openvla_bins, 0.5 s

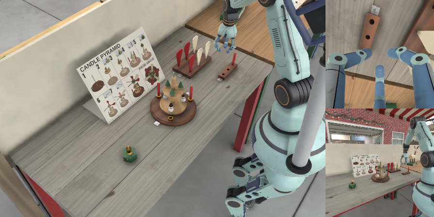R 319 -311 1620, 0 67 74, -64 -57 51, 33, tips 0 -25 146, 21 12 146, -21 12 147. Base. Camera 1149, -1 -67 -74

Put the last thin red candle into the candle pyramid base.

177 121 148 128 113 112 60 128 128 128 128 128 128 128 128 128 128 128 128
